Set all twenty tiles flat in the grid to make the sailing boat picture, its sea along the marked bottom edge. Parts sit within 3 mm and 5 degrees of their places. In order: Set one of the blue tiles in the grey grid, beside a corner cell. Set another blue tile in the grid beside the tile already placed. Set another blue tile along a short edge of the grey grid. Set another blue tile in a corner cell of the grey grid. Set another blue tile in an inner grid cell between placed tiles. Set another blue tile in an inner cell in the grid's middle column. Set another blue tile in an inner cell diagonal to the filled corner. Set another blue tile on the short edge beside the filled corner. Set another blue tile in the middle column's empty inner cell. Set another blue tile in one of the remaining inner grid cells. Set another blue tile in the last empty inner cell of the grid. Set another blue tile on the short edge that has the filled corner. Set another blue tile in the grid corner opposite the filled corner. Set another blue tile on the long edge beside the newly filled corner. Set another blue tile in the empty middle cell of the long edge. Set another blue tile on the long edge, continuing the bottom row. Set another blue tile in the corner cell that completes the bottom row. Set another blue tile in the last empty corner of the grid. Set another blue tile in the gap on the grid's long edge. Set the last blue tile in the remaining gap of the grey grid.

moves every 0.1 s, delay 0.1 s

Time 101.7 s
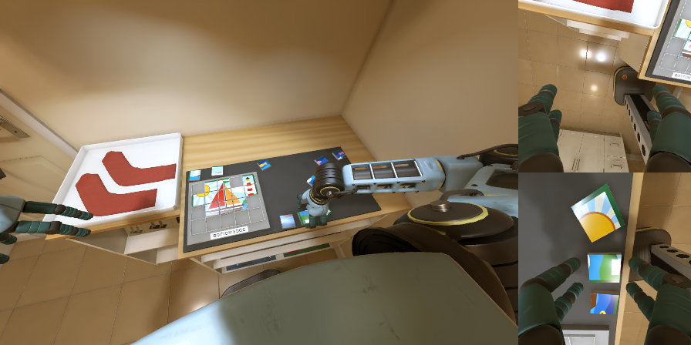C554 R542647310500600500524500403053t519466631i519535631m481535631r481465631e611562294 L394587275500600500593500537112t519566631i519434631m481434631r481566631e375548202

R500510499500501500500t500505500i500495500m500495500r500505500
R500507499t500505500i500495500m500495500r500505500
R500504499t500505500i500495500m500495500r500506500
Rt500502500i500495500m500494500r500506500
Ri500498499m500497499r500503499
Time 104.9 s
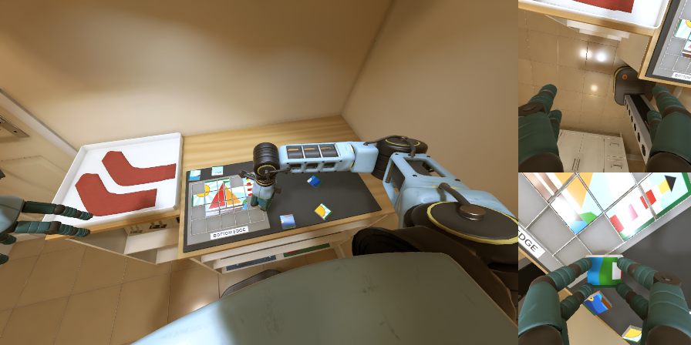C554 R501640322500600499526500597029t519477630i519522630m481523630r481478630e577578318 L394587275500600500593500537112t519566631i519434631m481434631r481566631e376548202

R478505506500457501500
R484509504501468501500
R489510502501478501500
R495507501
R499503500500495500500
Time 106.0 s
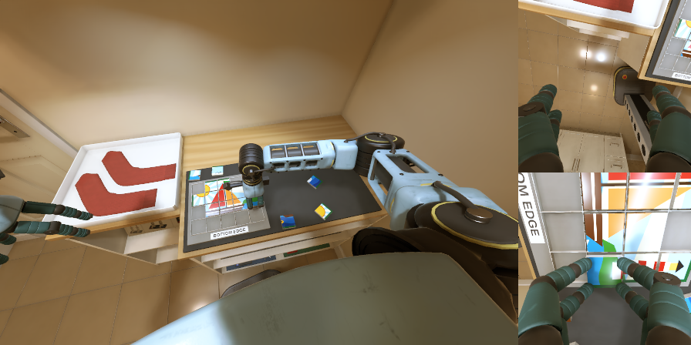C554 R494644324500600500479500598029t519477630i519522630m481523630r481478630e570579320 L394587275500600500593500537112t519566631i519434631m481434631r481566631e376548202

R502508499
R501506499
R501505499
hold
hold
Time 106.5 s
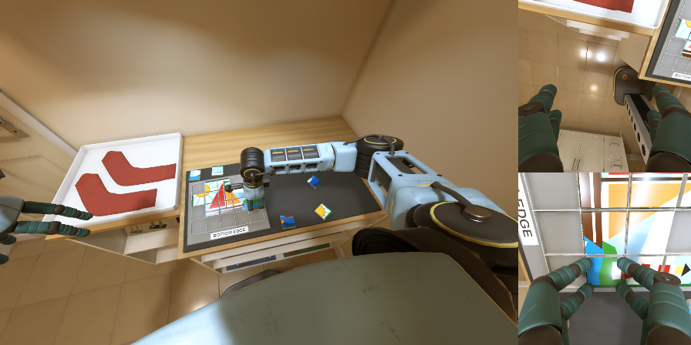C554 R494647324499600500479499598029t519477630i519523630m481523630r481478630e570580319 L394587275500600500593500537112t519566631i519434631m481434631r481566631e376548202

hold
R501499500t500504499i500492498m500492498r500508498
R501497500t500497501i500501500m500501500r500499500
R501492500t500489501i500511501m500511501r500489501
R501486501500503500500t500486501i500515501m500514501r500486501
R502482506500511500500m500513500
R504482512500522500500i500507500m500507500r500493500
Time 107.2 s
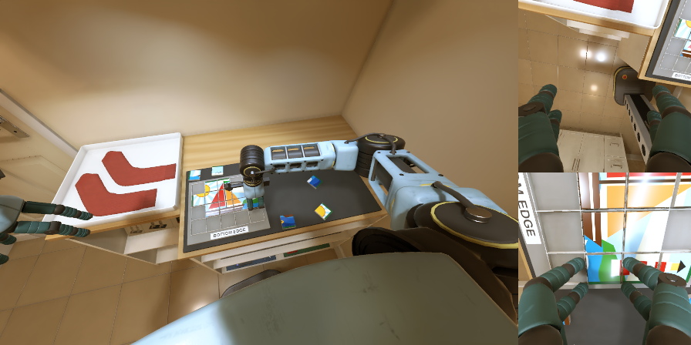C554 R494642325499600500486500599055t519464631i519535631m481535631r481465631e570578320 L394587275500600500593500537112t519566631i519434631m481434631r481566631e376548202

R506487520500534500500
R507491526500544500500
R508495530500551500500
R509498532500555500500
R509499533500557500500
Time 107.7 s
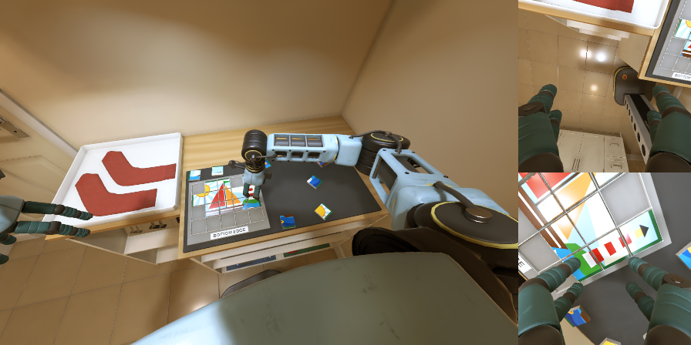C554 R496639335500600500545500590057t519463631i519537631m481536631r481463631e571578320 L394587275500600500593500537112t519566631i519434631m481434631r481566631e376548202

R509500534501558500500
R509499534501558500500
R509500533501557500500
R509500533500557500500
R509500533500557500500
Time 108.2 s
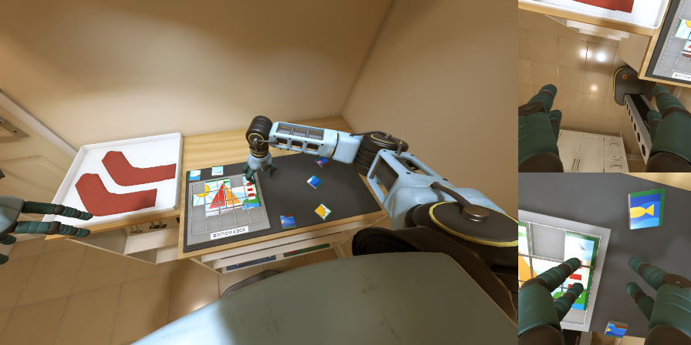C554 R500639352500600500599500517057t519463631i519537631m481536631r481463631e570579320 L394587275500600500593500537112t519566631i519434631m481434631r481566631e376548202

R509499534501558500500
R509499534501558500500
R509501533501557500500
R508503532501555500500
R507508528501549499500
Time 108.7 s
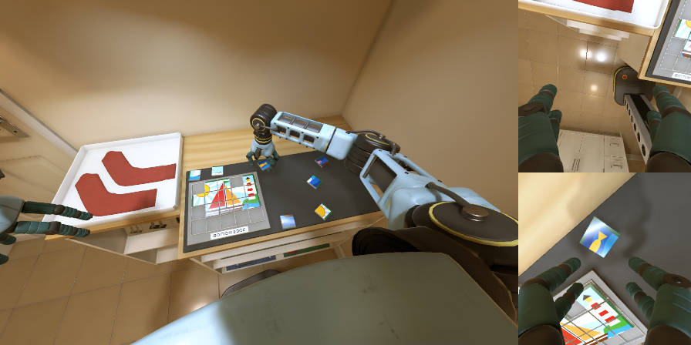C554 R503640365500600500583500444057t519463631i519537631m481536631r481463631e565580320 L394587275500600500593500537112t519566631i519434631m481434631r481566631e376548202

R506513523501541500500
R505516516501529500500
R504516509501518500500
R502511504
hold
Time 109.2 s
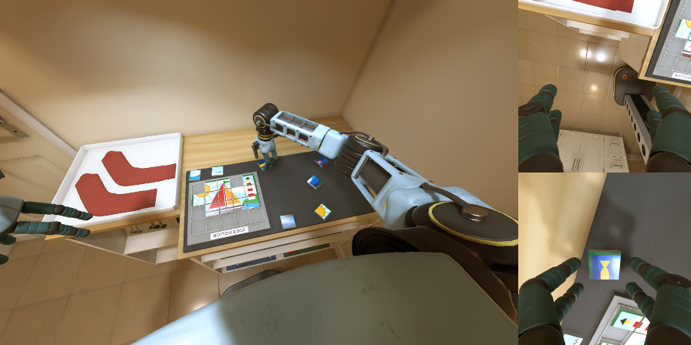C554 R505646372501600500553499415057t519463631i519537631m481537631r481463631e561581320 L394587274500600500593500537112t519566631i519434631m481434631r481566631e376548202

hold
R501500499500500500500
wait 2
R501504499500501501500t500505500i500495500m500495500r500505500
R501508498
R501510498500502501500t500505500i500495500m500495500r500505500
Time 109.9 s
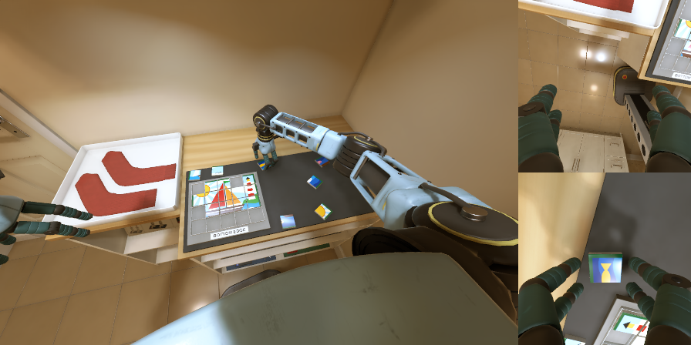C554 R505647372500600500552500414053t519466631i519535631m481535631r481465631e560582320 L394587274500600500593500537112t519566631i519434631m481434631r481566631e376548202

R501510498t500505500i500495500m500495500r500505500
R501507499t500505500i500495500m500495500r500505500
Rt500505500i500495500m500495500r500505500
R501501499t500501500i500495500m500495500r500505500
Rt500501500i500499500m500499500r500501500
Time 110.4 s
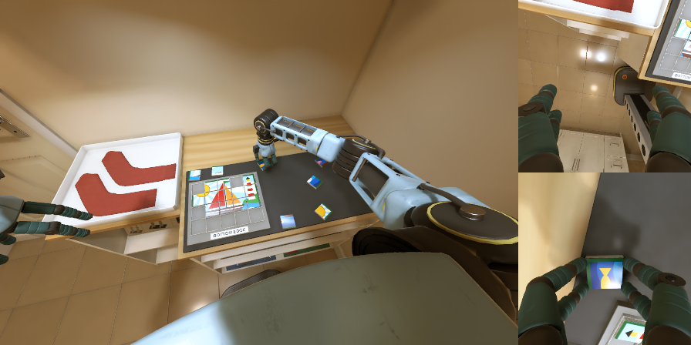C554 R505650372500600500550500414041t519472631i519529631m481529631r481472631e560583320 L394587275500600500593500537112t519566631i519434631m481434631r481566631e376548202

Rt500504499i500494499m500494499r500505499
Rt500507498i500491498m500491498r500508498
hold
Rr500508498
Rt500505499i500492498m500492498r500508498
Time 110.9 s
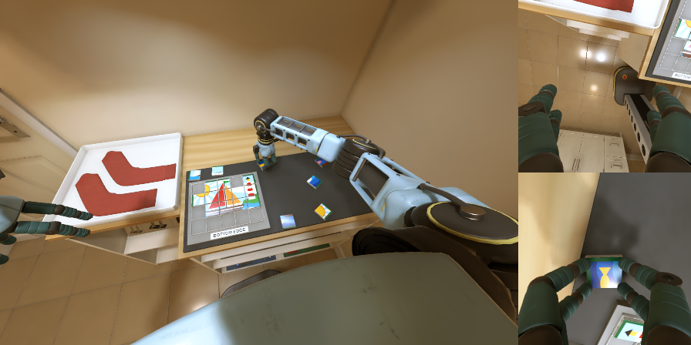C554 R505650372500600500550500414029t519477630i519522630m481522630r481477630e560583320 L394587275500600500593500537112t519566631i519434631m481434631r481566631e376548202

R501501500t500506499i500493498m500492498r500508498
R501495500i500491498m500491498r500509498
R500487499500499500500t500507499i500490498m500490498r500511498
R496478494500493500500
R490473485500485500500i500490497
R480475473500472500500m500489497
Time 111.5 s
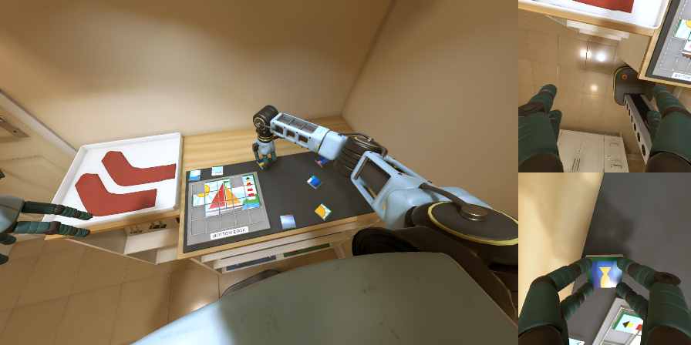C554 R503644370500600500556500417029t519478630i519523631m481523631r481478630e561581320 L394587274500600500593500537112t519566631i519434631m481434631r481566631e376548202

R471480463500460500500
R464488455500450500500
R460495451500444500500
R459499448500442500500
R459499448499441500500
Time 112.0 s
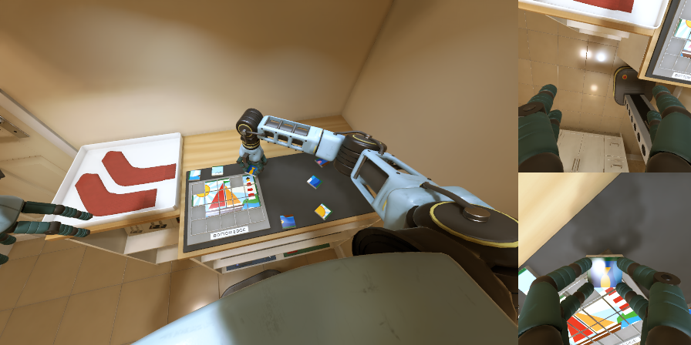C554 R489639352500600501597500474029t519477630i519522630m481523631r481478631e559581321 L394587274500600500593500537112t519566631i519434631m481434631r481566631e376548202

R458499447499441500500
R458499448499441500500
R458500447499442500500
R459499448499442501500
R459499448499442501500
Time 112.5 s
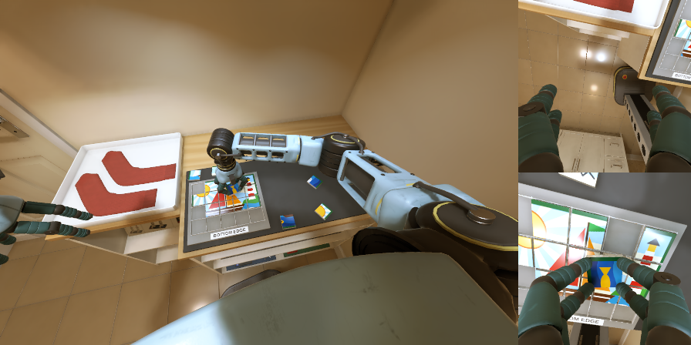C554 R470639330501600500582499557029t519477630i519522630m481523631r481478631e546580321 L394587275500600500593500537112t519566631i519434631m481434631r481566631e376548202

R459499448500441501500
R459499449500442501500e458499490
R460500449500443500500
R464503454500449500500
R470505461500456501500
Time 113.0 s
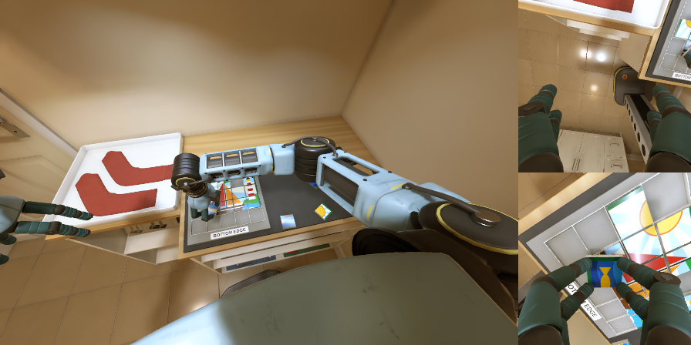C554 R453640308501600501512499599029t519477630i519522630m481523631r481478631e529579317 L394587275500600500593500537112t519566631i519434631m481434631r481566631e376548202

R478508471499468501500
R486509481499478501500
R493507489499488501500
hold
hold
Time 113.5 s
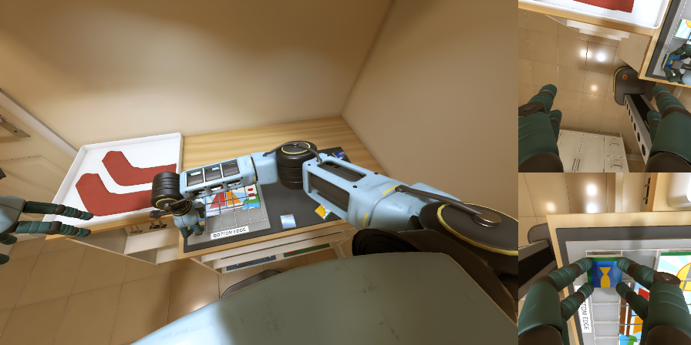C554 R446643300500600500479500598029t519477630i519522630m481523631r481478631e521579313 L394587275500600500593500537112t519566631i519434631m481434631r481566631e376548202

hold
R502503500501500500500
R502506501
R502508501
R502507500
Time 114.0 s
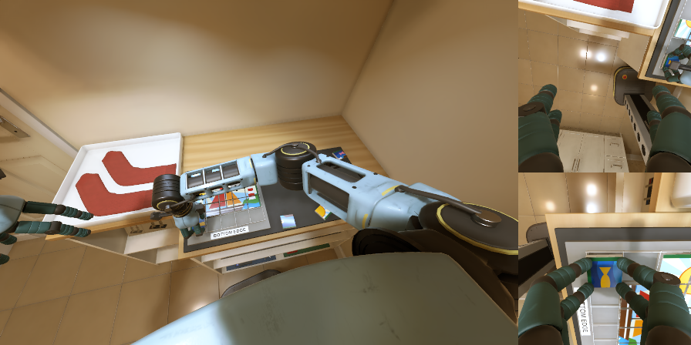C554 R446645300500600500479500598029t519477630i519522630m481523631r481478631e521580313 L394587275500600500593500537112t519566631i519434631m481434631r481566631e376548202

R501506500
R501505499
hold
hold
R501499499m500490497r500510497
R502497500t500501499i500495498m500495498r500504498
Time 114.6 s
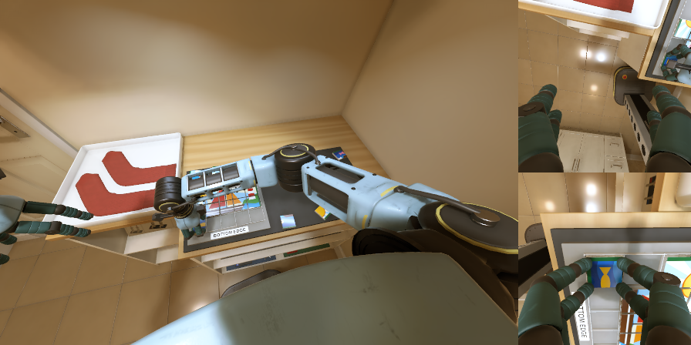C554 R446647300500600500479500598029t519478630i519522630m481523631r481478631e521581313 L394587275500600500593500537112t519566631i519434631m481434631r481566631e376548202

R502492500t500492500i500506500m500506500r500494500
R505486500t500486501i500514501m500514501r500486501
R516482500t500487501i500515501m500515501r500486501
R530482501500501500500
R546486503
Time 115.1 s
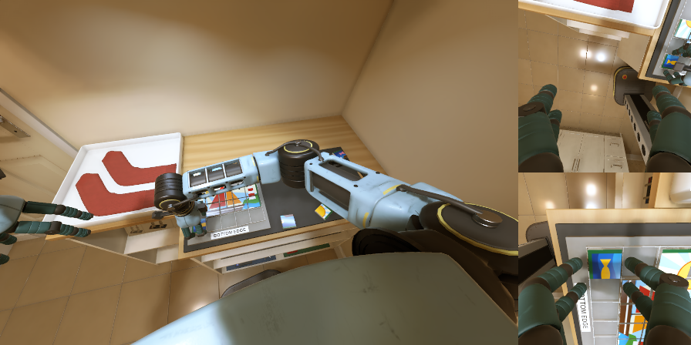C554 R451642301500600501479499598055t519464631i519535631m481535631r481465631e526579316 L394587275500600500593500537112t519566631i519434631m481434631r481566631e376548202

R559491504m500502500e553502518
R568495505500502500500
R574498505
R576500504499502499500
R577500504
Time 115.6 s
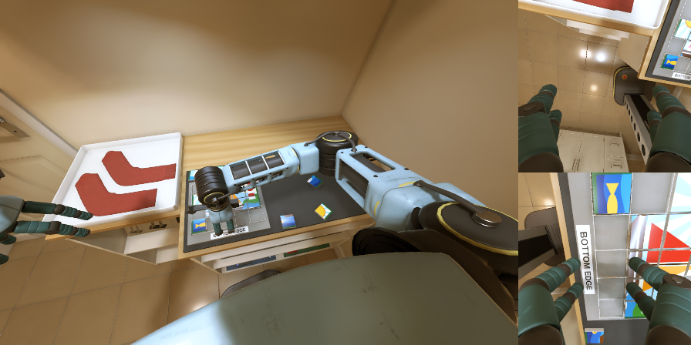C554 R481639303499600501481499598058t519463631i519537631m481537631r481463631e552578322 L394587275500600500593500537112t519566631i519434631m481434631r481566631e376548202

R577500504499502498500
R577500504
R576502504500502499500
R574504504500502499500
R566509503
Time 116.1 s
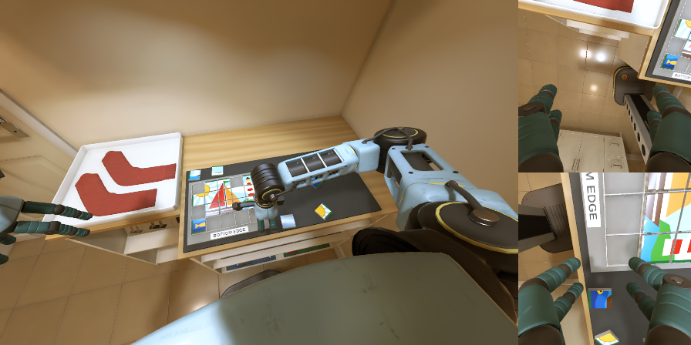C554 R509639305499600501483499599058t519463631i519537631m481537631r481463631e584572317 L394587275500600500593500537112t519566631i519434631m481434631r481566631e376548202

R555514503
R539517502
R524517501500501499500
R512512500
hold
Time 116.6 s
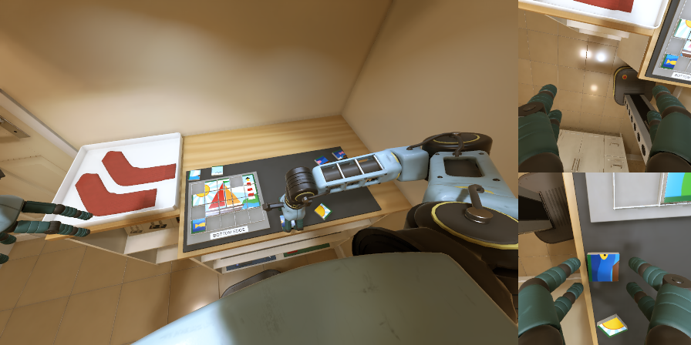C554 R525646306500600501485499599058t519463631i519537631m481537631r481463631e598568308 L394587275500600500593500537112t519566631i519434631m481434631r481566631e375548202

hold
hold
hold
R500504499t500505500i500495500m500495500r500505500
R499508499499500500500
R499510499t500505500i500495500m500495500r500505500
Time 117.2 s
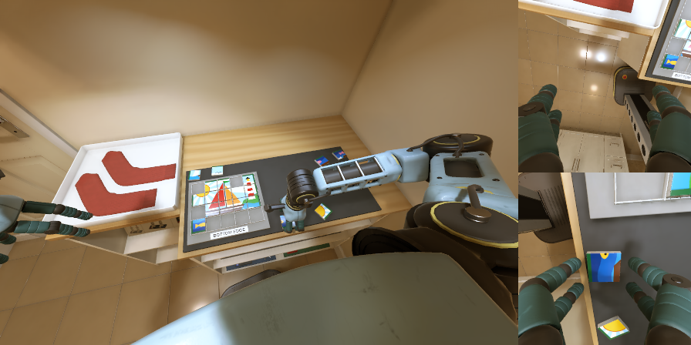C554 R525647306500600500485500599051t519467631i519534631m481534631r481466631e598568308 L394587275500600500593500537112t519566631i519434631m481434631r481566631e375548202

R500509499t500505500i500495500m500495500r500505500
R500506498t500505500i500495500m500495500r500505500
Rt500505500i500495500m500495500r500505500
R501502499t500505500i500495500m500494500r500505500
Rt500505500i500495500m500494500r500505500
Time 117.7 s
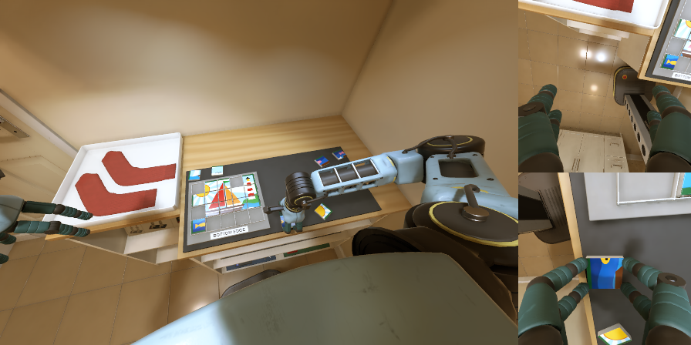C554 R525650306500600500485500599038t519474631i519528631m481528632r481473631e597570309 L394587275500600500593500537112t519566631i519434631m481434631r481566631e375548202

Rt500501499i500498499m500497499r500503499
Rt500504499i500493498m500492498r500508498
Rt500505499i500492498m500491498r500509498
Rt500506499i500490498m500490498r500510498
Rt500506499i500491498m500490498r500509498
R501500500t500506499i500490498m500490498r500510498
R501494500t500507498i500489497m500489497r500511497
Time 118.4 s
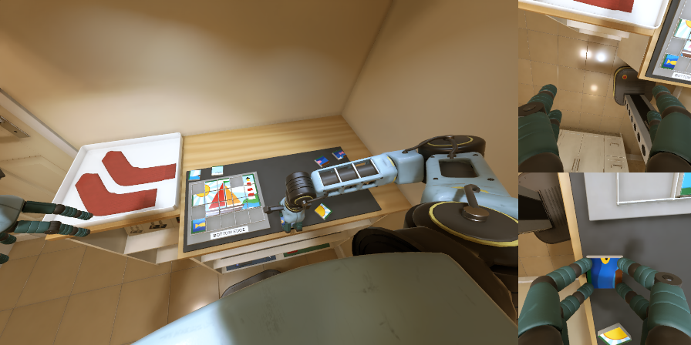C554 R525650306500600500485500599029t519478630i519523630m481523630r481477630e597569309 L394587275500600500593500537112t519566631i519434631m481434631r481566631e376548202

R499487499
R492479499i500489497
R481474498
R463476498
R447481497500499500500
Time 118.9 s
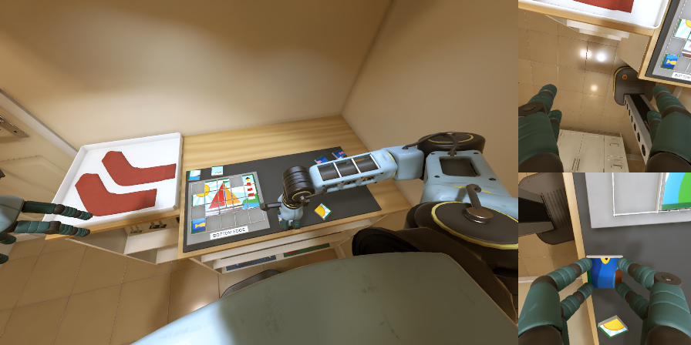C554 R519642306500600500485500599029t519478630i519523630m481522631r481478630e593569312 L394587275500600500593500537112t519566631i519434631m481434631r481566631e375548202

R434489497500498500500
R428494496500497500500
R425497496
R424498496501498501500
R425499495501498501500
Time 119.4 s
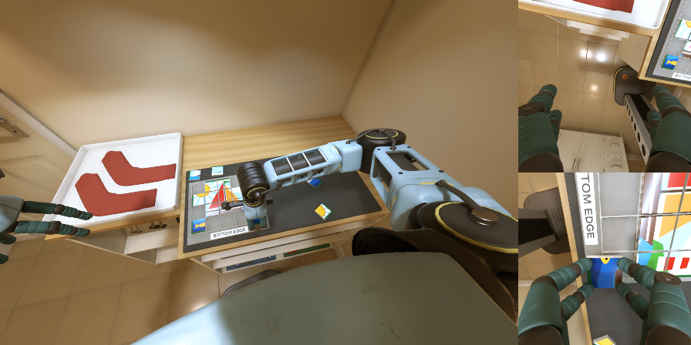C554 R489639305501600500482501598029t519478630i519523630m481522631r481478630e563577322 L394587275500600500593500537112t519566631i519434631m481434631r481566631e376548202

R427501495
R434503496500498501500
R444506497500498502500
R459508498
R473510499501499502500
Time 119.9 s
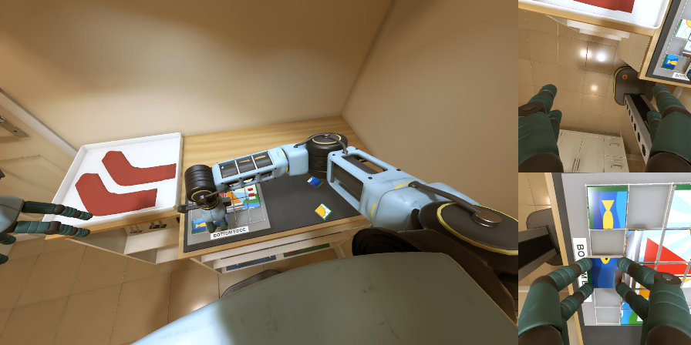C554 R463641303501600499479501598029t519478630i519523630m481522631r481478630e537580320 L394587275500600500593500537112t519566631i519434631m481434631r481566631e376548202

R487508500
hold
R500501500
hold
hold
R501503499
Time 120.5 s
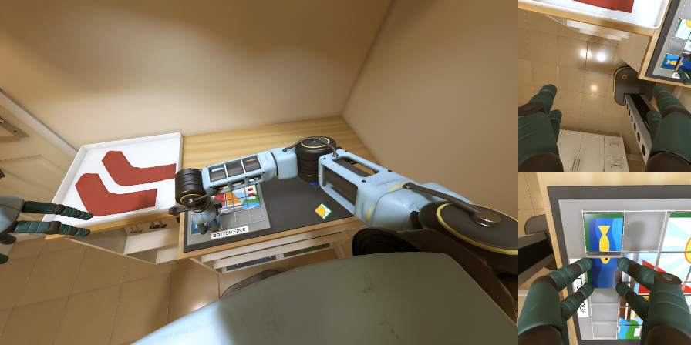C554 R459643303500600500479500598029t519478630i519523630m481522631r481478630e533580318 L394587275500600500593500537112t519566631i519434631m481434631r481566631e376548202

R501506499500499501500
R501508499
R501508500
R501507499500500500500
R501505499
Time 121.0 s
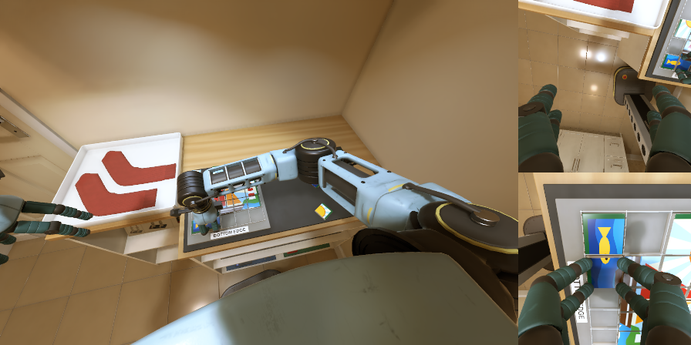C554 R459646303500600500478500598029t519478630i519523630m481522631r481478630e533581318 L394587275500600500593500537112t519566631i519434631m481434631r481566631e376548202

hold
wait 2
Rt500505499i500491498m500491498r500509498
R501497499t500497500i500501500m500500499r500500499
R502492500t500488501i500511501m500511501r500489501
R504485502500502500500t500485501i500514501m500515501r500486501
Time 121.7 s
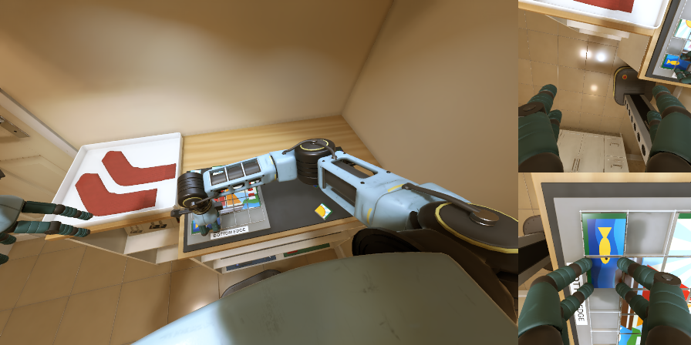C554 R459646303500600500478500598034t519474631i519524630m481524630r481476630e533581318 L394587275500600500593500537112t519566631i519434631m481434631r481566631e376548202

R514482508500509500500r500487501
R526482516500518500500t500495500i500507500
R541487525500528500500
R552491532500536500500
R560496537500541500500
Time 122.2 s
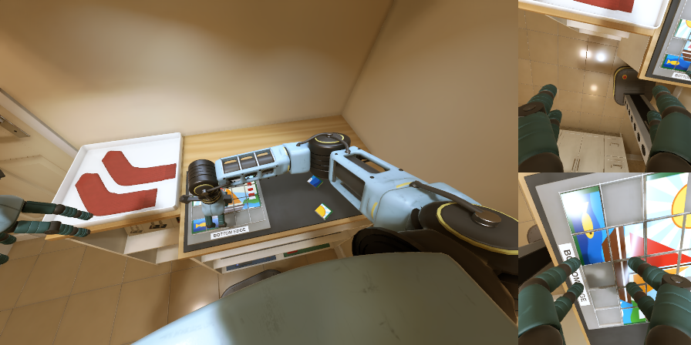C554 R470640311499600500507500600057t519463631i519537631m481537632r481463631e546579322 L394587275500600500593500537112t519566631i519434631m481434631r481566631e376548202

R563498540500544499500
R565500541500546499500
R565500541500546499500
R566500541500546499500
R566500541500546499500
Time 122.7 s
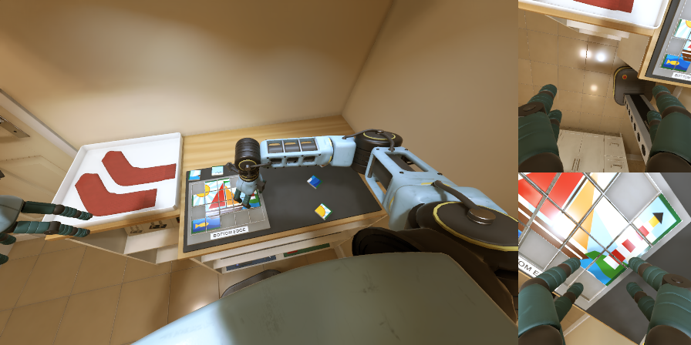C554 R497639328499600500567500574058t519463631i519537631m481537632r481463631e573576320 L394587275500600500593500537112t519566631i519434631m481434631r481566631e376548202

R566499541500546499500
R565499541500546500500
R565499541501546500500
R565500541501546499500
R566500541500545499500
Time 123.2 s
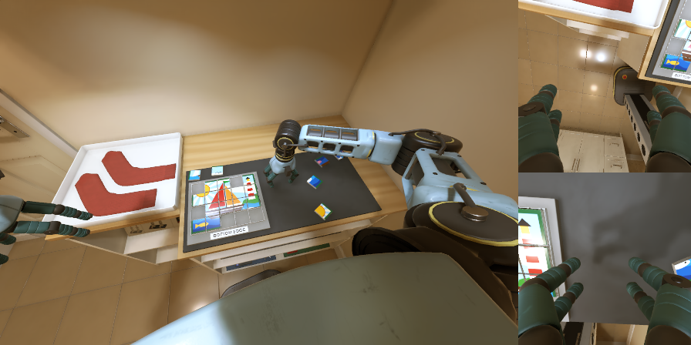C554 R527639348500600500600500507058t519463631i519537631m481537632r481463631e592571312 L394587275500600500593500537112t519566631i519434631m481434631r481566631e375548202

R565500541500545499500
R565499541500545499500
R565499541501546499500
R564500540501546500500
R563503539501544500500
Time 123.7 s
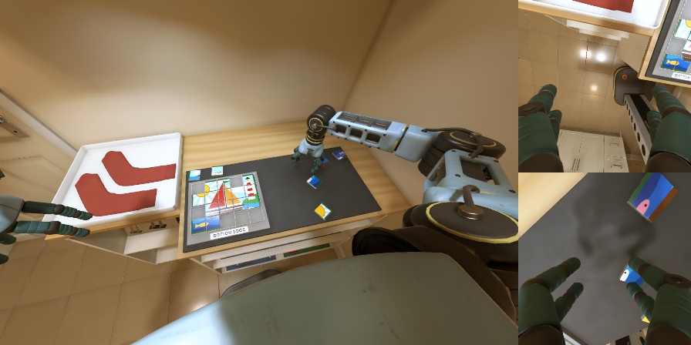C554 R552639364500600499586500449058t519463631i519537631m481537632r481463631e599566307 L394587275500600500593500537112t519566631i519434631m481434631r481566631e375548202

R556508535501539499500
R547513529500533499500
R532516520500523499500
R519517512501514499500
R509512505
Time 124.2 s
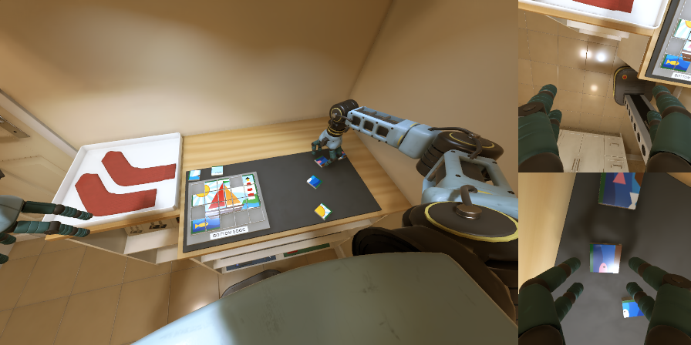C554 R570644376500600499555499416058t519463631i519537631m481537632r481463631e597568308 L394587275500600500593500537112t519566631i519434631m481434631r481566631e375548202

hold
R500502499
R499500499500500500500
hold
hold
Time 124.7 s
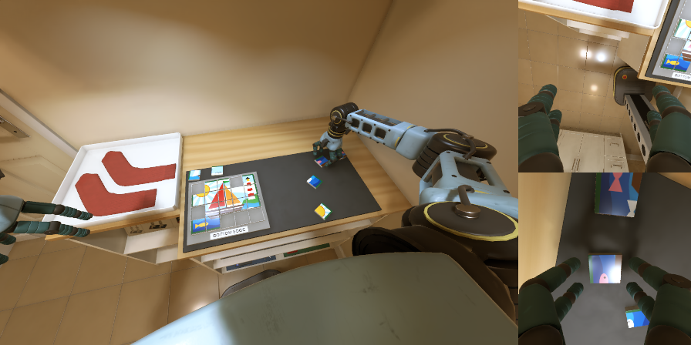C554 R571646377500600500553499415058t519463631i519537631m481537632r481463631e597569308 L394587275500600500593500537112t519566631i519434631m481434631r481566631e375548202

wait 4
R499499498
hold
hold
R500500499
hold
hold
